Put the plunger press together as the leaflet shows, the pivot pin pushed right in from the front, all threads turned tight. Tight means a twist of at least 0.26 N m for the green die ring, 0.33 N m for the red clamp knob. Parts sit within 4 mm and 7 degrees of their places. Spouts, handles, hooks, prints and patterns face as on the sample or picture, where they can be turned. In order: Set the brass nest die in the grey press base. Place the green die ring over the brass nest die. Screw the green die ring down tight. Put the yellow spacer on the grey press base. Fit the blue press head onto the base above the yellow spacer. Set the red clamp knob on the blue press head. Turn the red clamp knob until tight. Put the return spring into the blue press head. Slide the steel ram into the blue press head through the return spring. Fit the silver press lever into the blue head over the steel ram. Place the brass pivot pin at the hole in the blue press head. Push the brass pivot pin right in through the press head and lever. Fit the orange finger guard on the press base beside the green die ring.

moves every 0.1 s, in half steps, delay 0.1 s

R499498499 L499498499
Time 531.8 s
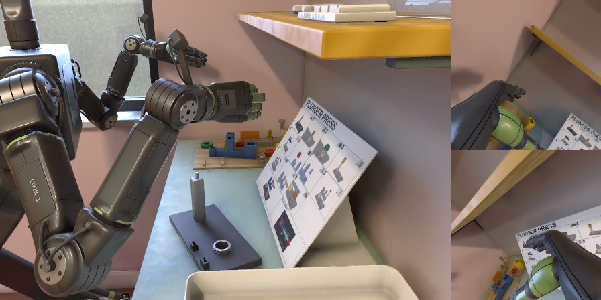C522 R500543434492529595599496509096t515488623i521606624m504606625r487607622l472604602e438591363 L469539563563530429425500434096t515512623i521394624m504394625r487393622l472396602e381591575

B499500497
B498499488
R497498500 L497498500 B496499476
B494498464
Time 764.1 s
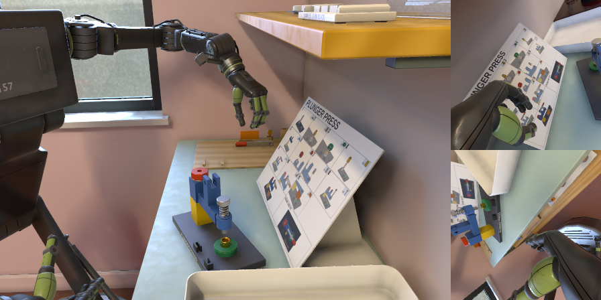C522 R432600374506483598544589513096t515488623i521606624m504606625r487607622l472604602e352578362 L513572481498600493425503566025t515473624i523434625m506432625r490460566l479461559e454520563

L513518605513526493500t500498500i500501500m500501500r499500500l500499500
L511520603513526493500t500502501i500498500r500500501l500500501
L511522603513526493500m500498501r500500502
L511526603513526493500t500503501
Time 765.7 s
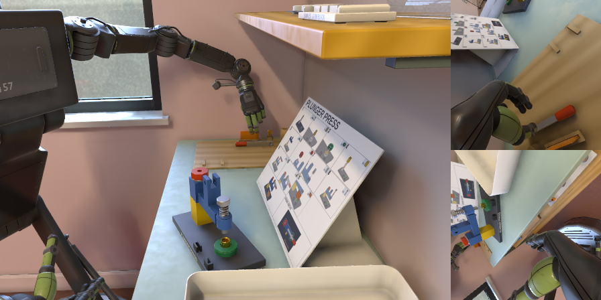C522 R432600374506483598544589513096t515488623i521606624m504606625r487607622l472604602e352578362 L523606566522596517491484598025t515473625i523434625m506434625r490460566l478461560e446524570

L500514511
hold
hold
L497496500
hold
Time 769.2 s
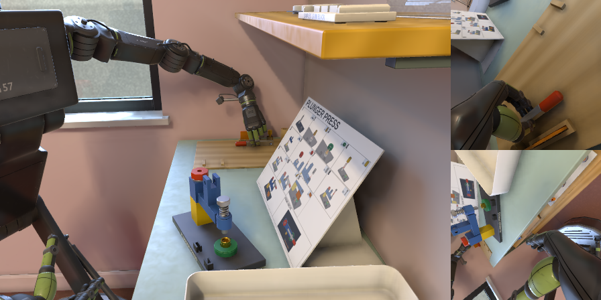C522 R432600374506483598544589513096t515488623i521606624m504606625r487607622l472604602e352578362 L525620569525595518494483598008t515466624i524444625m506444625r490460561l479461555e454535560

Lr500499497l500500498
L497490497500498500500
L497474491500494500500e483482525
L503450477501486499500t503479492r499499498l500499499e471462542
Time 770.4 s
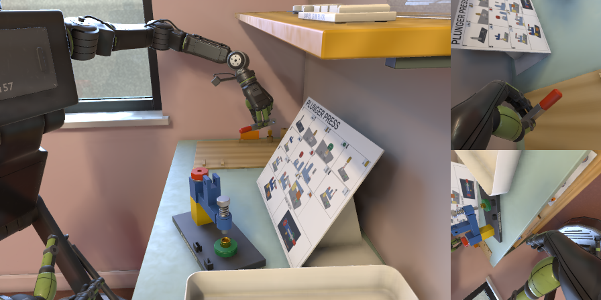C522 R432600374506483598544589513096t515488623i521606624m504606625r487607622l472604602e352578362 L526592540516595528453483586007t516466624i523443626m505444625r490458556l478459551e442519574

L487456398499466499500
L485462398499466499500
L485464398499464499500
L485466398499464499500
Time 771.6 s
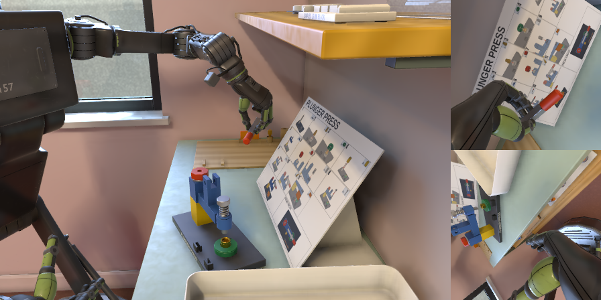C522 R432601374506482598544589513096t515488623i521606624m504606625r487607622l472604602e352578362 L516574473494595531405485529007t515466624i523443625m505444625r490457556l478458551e469524542

L476486395500466497500e533490382
L476488398500466497500
L473490398499466499500
L472492399499466499500
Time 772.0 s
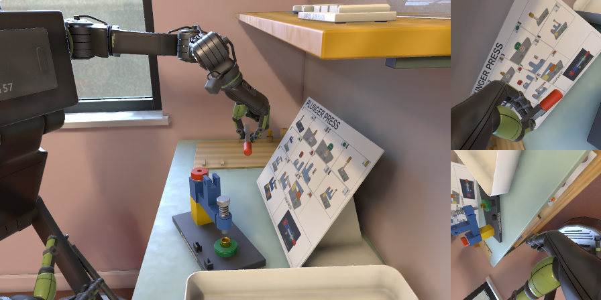C522 R432601374506482598544589513096t515488623i521606624m504606625r487607622l472604602e352578362 L510572451488595529401486503007t515466624i523443625m505444625r490457556l478458551e476524517

L472496399499466499500t500480493i498512495m500511494
L469498399499466499500e481494374
L465502400499468499500e471480375
L463504405500468497500e459474378
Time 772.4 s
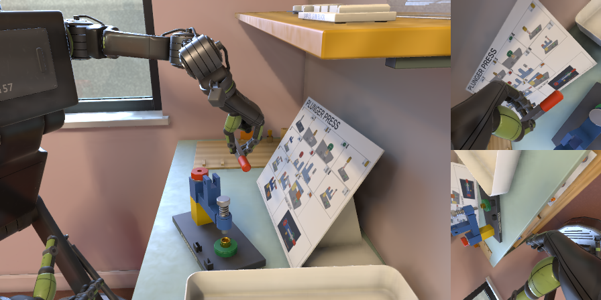C522 R432601374506482598544589513096t515488623i521606624m504606625r487607622l472604602e352578362 L504572428482595525403487478007t515466624i524444625m506444625r490457556l478458551e474524490

L462510409499468496500
L464516429499474499500
L474516459497484500500e463502439
L489514486499492499500e481492471
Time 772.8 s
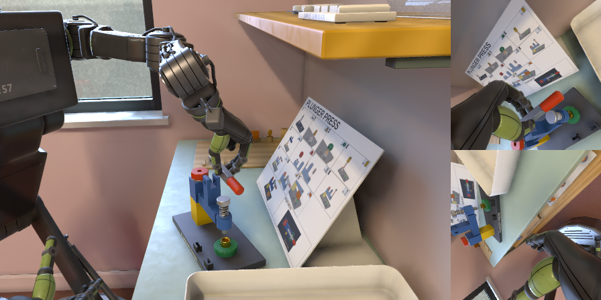C522 R432601374506482598544589513096t515488623i521606624m504606625r487607622l472604602e352578362 L496575409478595521410488458007t515466624i524444625m506444625r490457556l478458551e464522466

L497504500
hold
hold
hold
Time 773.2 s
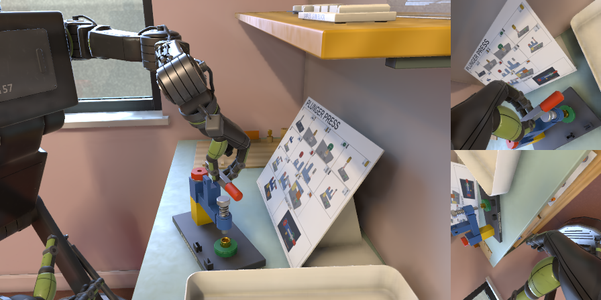C522 R432600374506482598544589513096t515488623i521606624m504606625r487607622l472604602e352579362 L495576408478596520411489456007t515466624i524444625m506444625r490457556l478458551e462521462

hold
L499498504
L500498506
L500498506
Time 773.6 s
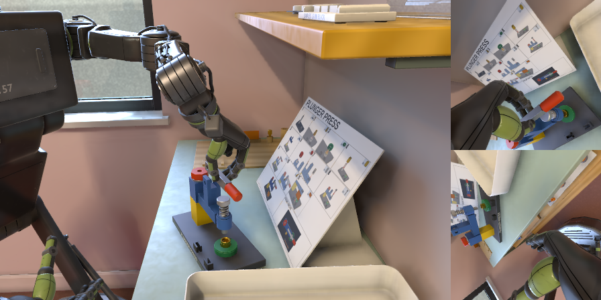C522 R432601374506482598544589513096t515488623i521606624m504606625r487607622l472604602e352578362 L495577408478596520411489456007t515466624i524444625m506444625r490457556l478458551e462521462

hold
hold
L497498506499500499500
L497500506497500494500
L497502506497500491500
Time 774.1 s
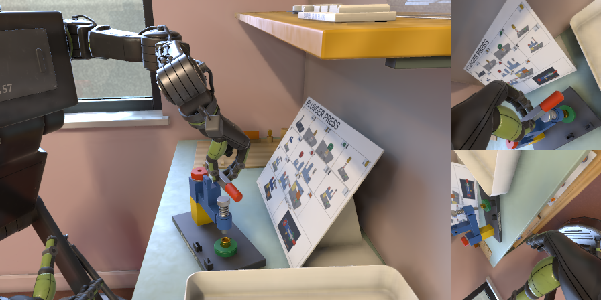C522 R432601374506482598544589513096t515488623i521606624m504606625r487607622l472604602e352578362 L495577409479596520411489456007t515466624i524444625m506444625r490457556l478458551e463521463

L496502504497502491500
L496502504497502491500
L499500504499502493500
hold
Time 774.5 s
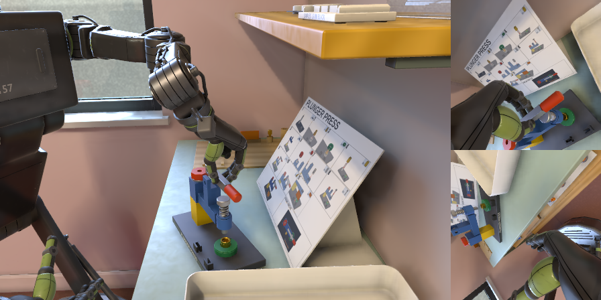C522 R432601374506482598544589513096t515488623i521606624m504606625r487607622l472604602e352578362 L495578409485597518410494457007t515466624i524444625m506444625r490457556l478458551e464522465

hold
hold
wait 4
L497498503t502480492
L497502503
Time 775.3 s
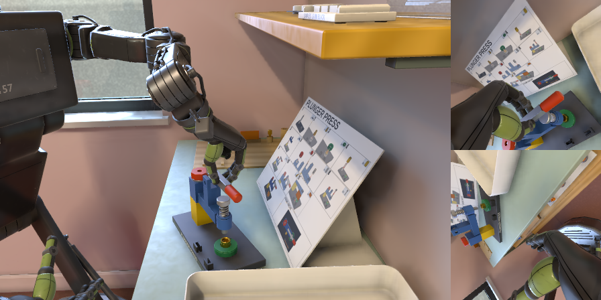C522 R432601374506482598544589513096t515488623i521606624m504606625r487607622l472604602e352578362 L495578409486597518409495458007t515466624i524444625m506444625r490457556l478458551e464522466

L499504501
L499502501
L500500503
hold
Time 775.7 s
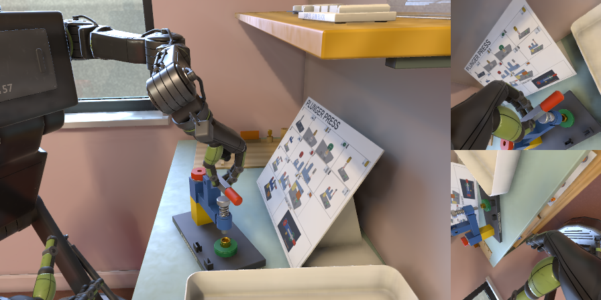C522 R432601374506482598544589513096t515488623i521606624m504606625r487607622l472604602e352578362 L495579409486597518409495458007t515466624i524444625m506444625r490457556l478458551e464523465

L503498506
hold
L499500504
hold
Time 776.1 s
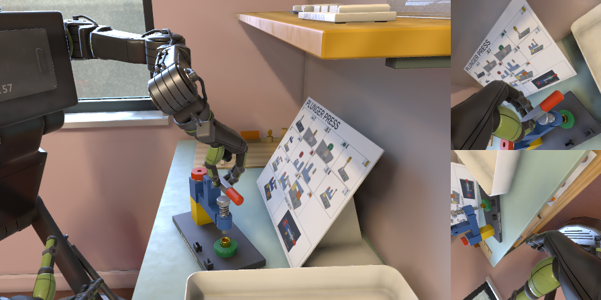C522 R432601374506482598544589513096t515488623i521606624m504606625r487607622l472604602e352578362 L496580409486597518409495458007t515466624i524444625m506444625r490457556l478458551e464523465

L497498503
hold
hold
hold
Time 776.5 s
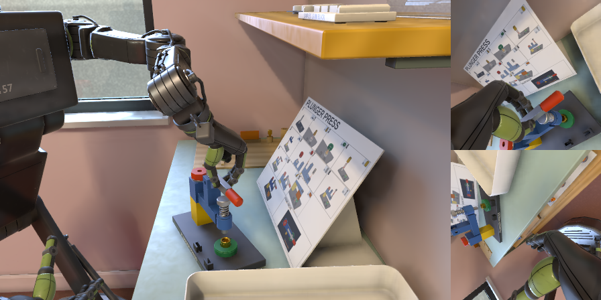C522 R432601374506482598544589513096t515488623i521606624m504606625r487607622l472604602e352578362 L495580409486597518409495458007t515466624i524444625m506444625r490457556l478458551e464523465

hold
hold
hold
hold
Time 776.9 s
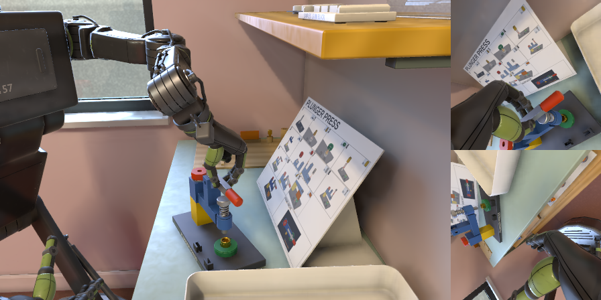C522 R432601374506482598544589513096t515488623i521606624m504606625r487607622l472604602e352578362 L495580409486597518409495458007t515466624i524444625m506444625r490457556l478458551e464523465

hold
hold
hold
hold
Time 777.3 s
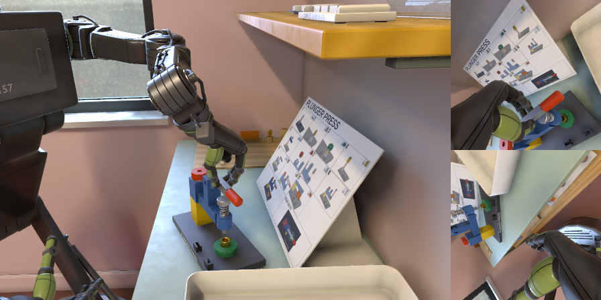C522 R432601374506482598544589513096t515488623i521606624m504606625r487607622l472604602e352578362 L495580409486597518409495458007t515466624i524444625m506444625r490457556l478458551e464523465

hold
hold
L499506504497500500500
L499514504
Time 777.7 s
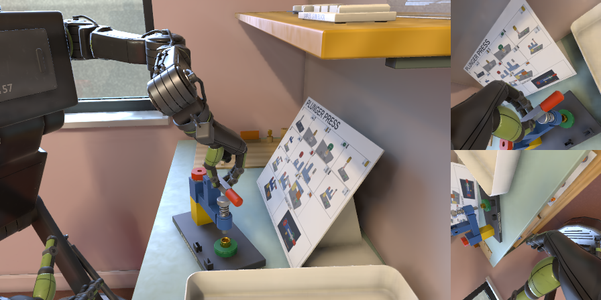C522 R432601374506482598544589513096t515488623i521606624m504606625r487607622l472604602e352578362 L495580409486597518409495458007t515466624i524444625m506444625r490457556l478458551e464523465

L500518503499500501500
L500514503499500501500
L500508503
hold
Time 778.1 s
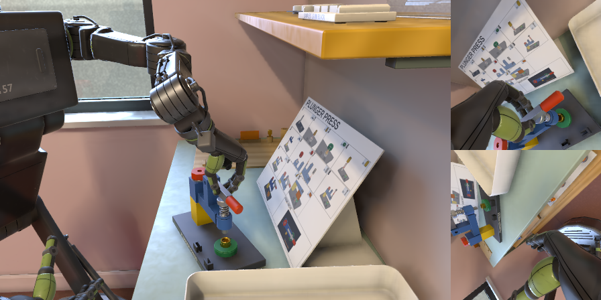C522 R432601374506482598544589513096t515488623i521606624m504606625r487607622l472604602e352578362 L496584409485597517409494458007t515466624i524444625m506444625r490457556l478458551e464526466

L499496504
hold
hold
Lt501487496i498508497m500507496
Lt500497499i500502499m500502499
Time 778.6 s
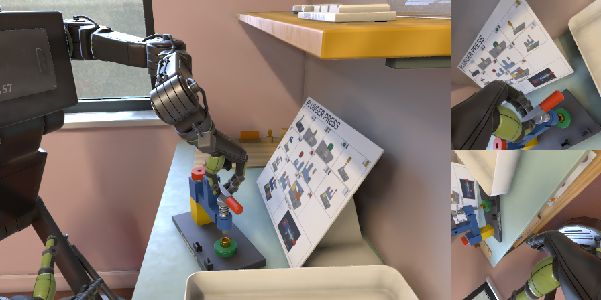C522 R432601374506482598544589513096t515488623i521606624m504606625r487607622l472604602e352578362 L496585409485598517409494458007t515466624i524444625m506444625r490457556l478458551e464526466

Lt500501500i500498500m500499500
Lt500503500i500496500m499496500
L499498504t500506500i500492500m500491500r500500501l500500501
Lt500507500i500491500m500490500r500502504l501502503
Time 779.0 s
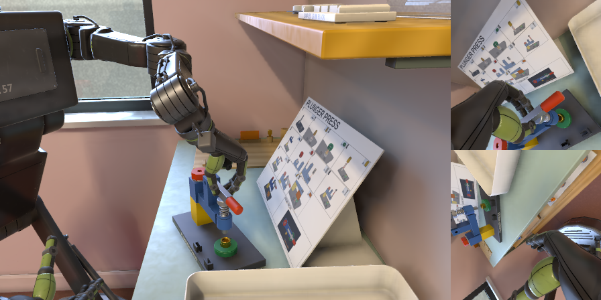C522 R432601374506482598544589513096t515488623i521606624m504606625r487607622l472604602e352578362 L496584409486598517409494458013t515469624i524441625m506441625r490457556l478458551e464526466

Lt500503500m500493500r500501504l501503504
Lm500498500r500502506l500501504
Ll500501503
L499498501r500500504
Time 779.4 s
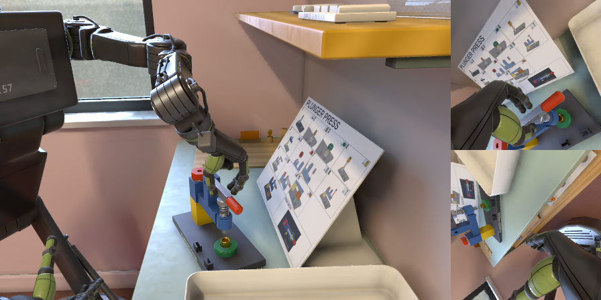C522 R432601374506482598544589513096t515488623i521606624m504606625r487607622l472604602e352578362 L496585409486598517409494458026t515474624i524433625m506433625r490459561l478460555e464526466

Lr500500502l501500502
Lr500500502l501500502
Lr500500502
L499498504r500500502l500500502
hold
L500494503
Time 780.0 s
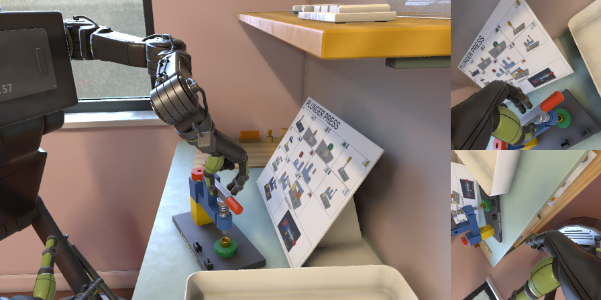C522 R432601374506482598544589513096t515488623i521606624m504606625r487607622l472604602e352578362 L496585409486598517409494458025t515473624i524433625m506434625r490459566l479461559e464526466

L500480500
L500468497
L501464496
L501468499
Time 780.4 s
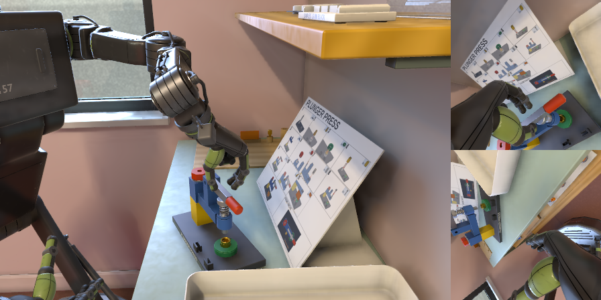C522 R432601374506482598544589513096t515488623i521606624m504606625r487607622l472604602e352578362 L496580408486598517409494458025t515473624i524433625m506434625r490459566l478461560e464524466

L501482501
L500492503
hold
hold
hold
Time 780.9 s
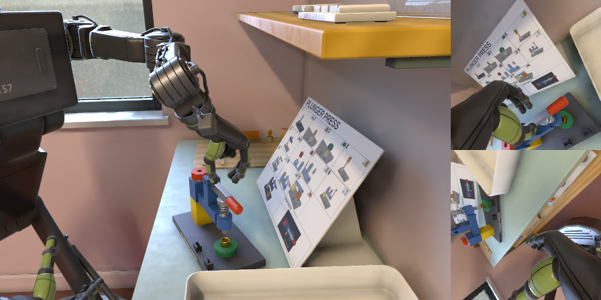C522 R432601374506482598544589513096t515488623i521606624m504606625r487607622l472604602e352578362 L496577408486598517409494458025t515473624i524433625m506434625r490459566l478461560e464522465

Lt500506501i500492502m500505497
Lt500518502i497479503m499517483
Lt500531500i495470500m499520467
Lt500532498i495471497m500516458
Lt500522497i494481496m501506468
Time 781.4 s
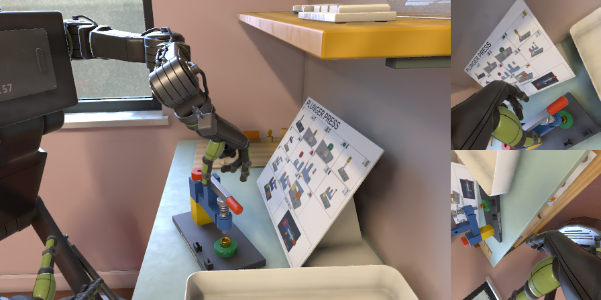C522 R432601374506482598544589513096t515488623i521606624m504606625r487607622l472604602e352578362 L496577408486598517409494458051t515496626i520408627m505453599r490459566l478461560e464522465

Lm501502486
Lm500500494
Lm500500497
hold
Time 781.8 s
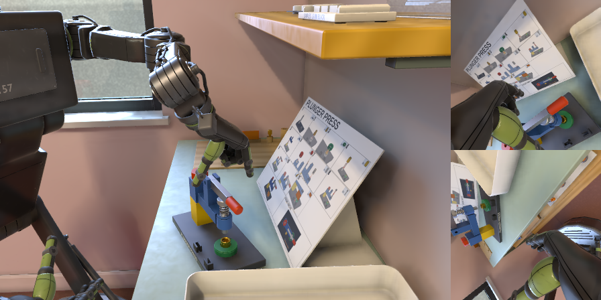C522 R432601374506482598544589513096t515488623i521606624m504606625r487607622l472604602e352578362 L496577408486598517409494458071t515512623i515395624m506457576r490459566l478461560e464522465

Le497484494
Le497470494
Le499468496
Le497482494
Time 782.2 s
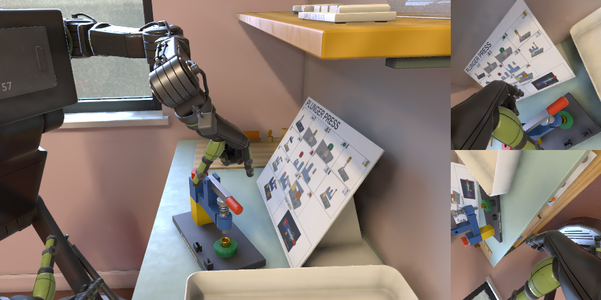C522 R432601374506482598544589513096t515488623i521606624m504606625r487607622l472604602e352577362 L496577408486598517409494458071t515512623i515395624m506456574r490459566l478461560e464519465

hold
hold
hold
hold
L507492513499498499500t500491501i500509501
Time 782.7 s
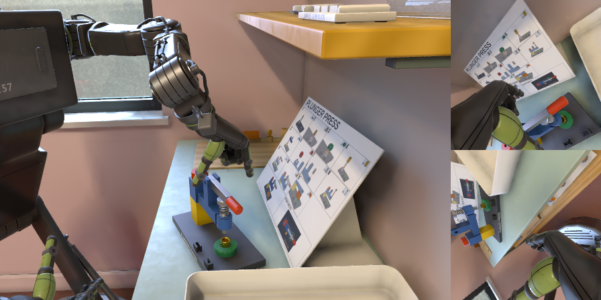C522 R432601374506482598544589513096t515488623i521606624m504606625r487607622l472604602e352578362 L496577408486598517409494458071t515512623i515395624m506456574r490459566l478461560e464516464

L517484529497494497500t500489501i500512501
L527480557496488493500t500486501i500513501
L534484584493484490500t500488500i500512500
L535488600493482490500t500488500i500512500e540488590
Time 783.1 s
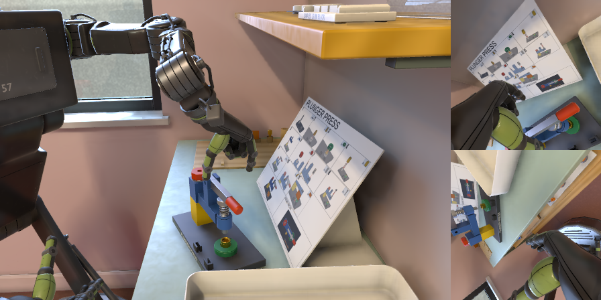C522 R432601374506482598544589513096t515488623i521606624m504606625r487607622l472604602e352578362 L500575413488598515411496454054t515501624i515407625m506456574r490459566l478461560e467515470

L532494605495480489500t500487500i500511500e531486592
L528496607495480489500t500488500i500512500
L524500608495480489500t500490500i500511500
L522500606495482489500t500492500i500505500
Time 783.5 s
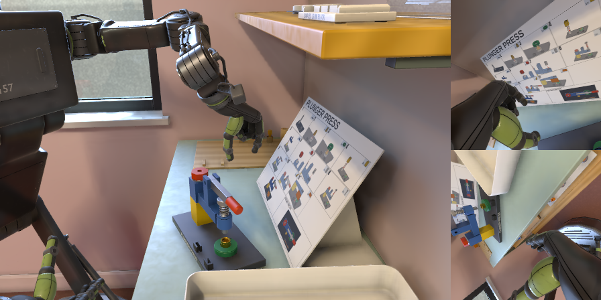C522 R432601374506482598544589513096t515488623i521606624m504606625r487607622l472604602e352579362 L507574435495600508419501442032t515486625i515422626m506456574r490459566l478461560e475512491

L521506608496482490500t500501500i500502500
L521506608495480489500t501494499i501510498m500500499r500500498l501500499e500500592
L520506606495480489500t500498499i500504499m501500500r500501500l501500500e494496589
L518508608495480489500t501489498i501510498m500500498r500500498l500500498
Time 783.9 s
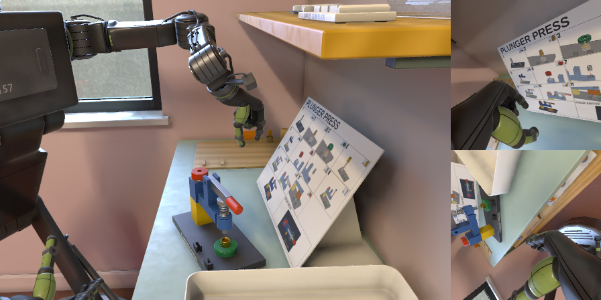C522 R432600374506482598544589513096t515488623i521606624m504606625r487607622l472604602e352578362 L513575458503600504428505431022t515480624i516429625m506457574r490459566l479461559e476513512

L517510606495480489500t500498500i499500500m500500501r500500501l500500501
L517510606495480489500t500492499i500506499m500500498r500500498l500500499
L517510606495480489500t499504501i499493501m500500501r500500501l500500501
L515512608495480489500m500500501e471506576
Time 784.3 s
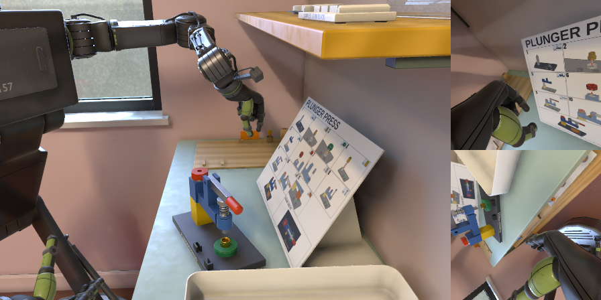C522 R432601374506482598544589513096t515488623i521606624m504606625r487607622l472604602e352578362 L517577481511599500440507421012t516473623i516436624m506457573r490460565l479461559e473514532

L514512606495482489500e468502570
L514512603495482489500e465504567
L514514603495480489500e464508563
L514516603495480489500e461508557
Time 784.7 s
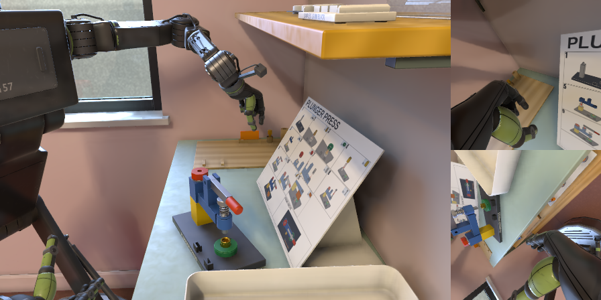C522 R432600374506482598544589513096t515488623i521606624m504606625r487607622l472604602e352578362 L521580504520598498452508412019t515476624i515429625m506457574r490460566l478461559e466516548

L513516605495480489500
L513518605493480487500
L514520603493480487500
L513520602495480489500
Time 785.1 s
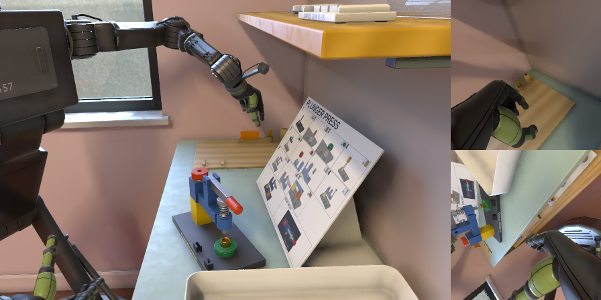C522 R432600374506483598544589513096t515488623i521606624m504606625r487607622l472604602e352578362 L525584527529596497467507406019t515477624i515429625m506457574r490460566l478461559e456518561

L513520602495480489500
L513524602495482489500
L513526602496480487500
L511530601495480486500
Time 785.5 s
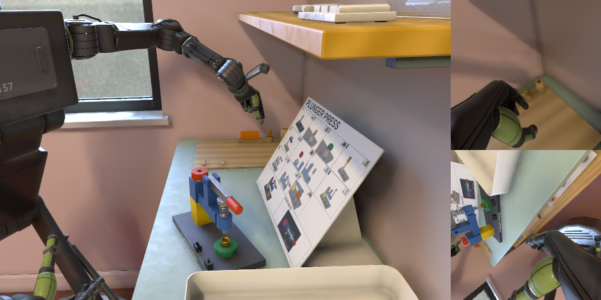C522 R432600374506483598544589513096t515488623i521606624m504606625r487607622l472604602e352578362 L529590549537593497481504402019t515477624i515429625m506457574r490460566l478461559e449519568

L510532596493480487500
L510538593495482489500
L511540584496482490500
L509536558497486491500e516506488
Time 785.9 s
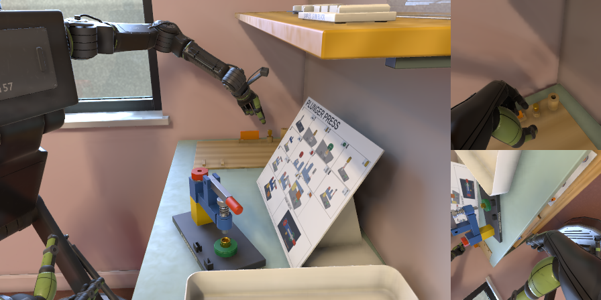C522 R432600374506483598544589513096t515488623i521606624m504606625r487607622l472604602e352578362 L532598571546589499497501400019t515477624i515429625m506457574r490460566l478461559e446521570

L505526531497492494500
L503510511
L497502503
hold
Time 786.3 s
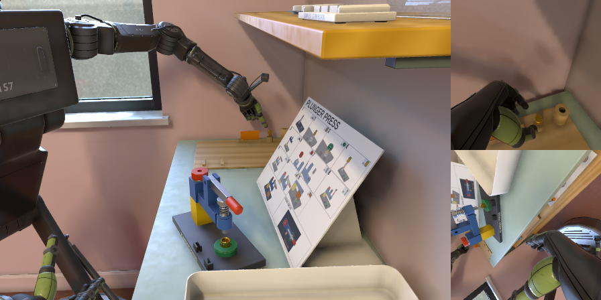C522 R432600374506483598544589513096t515488623i521606624m504606625r487607622l472604602e352578362 L535604580549587501504499400019t515477624i515429625m506457574r490460566l478461559e449522568

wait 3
L497498497
hold
L497496497
L497496497
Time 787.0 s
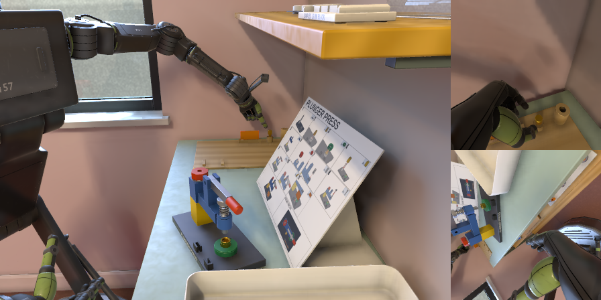C522 R432600374506483598544589513096t515488623i521606624m504606625r487607622l472604602e352578362 L534604579549587501504499400019t515477624i515429625m506457574r490460566l478461559e449522568

hold
hold
L503504500
L508512500
L516522499501500499500
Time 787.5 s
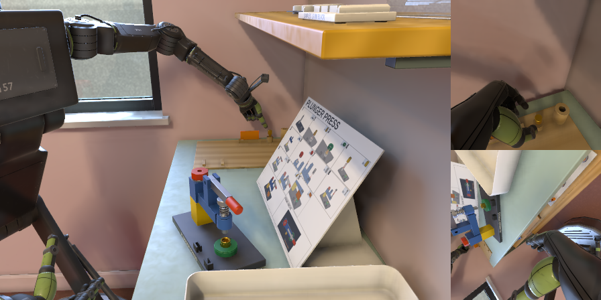C522 R432600374506483598544589513096t515488623i521606624m504606625r487607622l472604602e352578362 L535605579549587501504499400019t515477624i515429625m506457574r490460566l478461559e449522568

L520530500
L517526500
L510516499
L503506500
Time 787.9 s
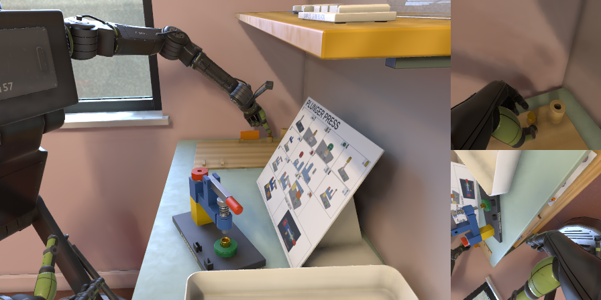C522 R432600374506483598544589513096t515488623i521606624m504606625r487607622l472604602e352578362 L539611579550587501504499400019t515477624i515429625m506457574r490460566l478461559e454526563

hold
hold
Lt500495500i499503500
hold
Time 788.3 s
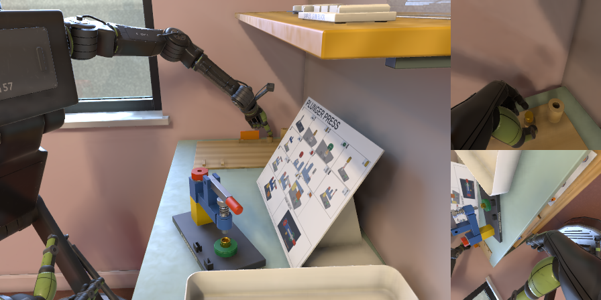C522 R432600374506483598544589513096t515488623i521606624m504606625r487607622l472604602e352578362 L540612579550587501504499400019t515477624i515429625m506457574r490460566l478461559e455526561

Lt500495500i500503500
Lt500496500i500504500
Lt500496500
Li500504500
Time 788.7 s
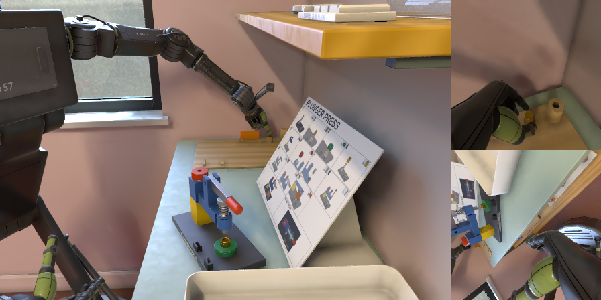C522 R432600374506483598544589513096t515488623i521606624m504606625r487607622l472604602e352578362 L540612580550587501504499400011t515471624i515433625m506457574r490460566l478461559e455526561

Lt500497500i500504500
Lt500496500i500504500
Li500504500
Lt500496500i501504500
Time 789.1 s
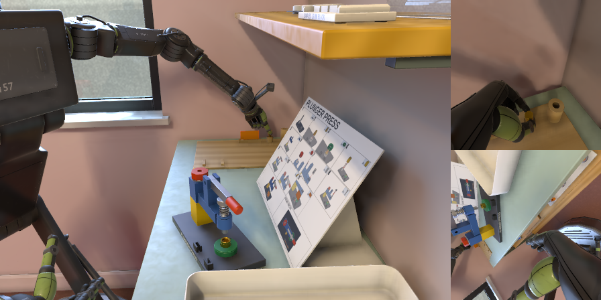C522 R432600374506483598544589513096t515488623i521606624m504606625r487607622l472604602e352578362 L540612579550587501504499400005t515467624i515437625m506457574r490460566l478461559e455526561

Lt501496498i501505498
Lt501489496i502511496m500500497r500500497l501500498
Lt501484494i502516494
Li502515495m500500497r500500497l501500497
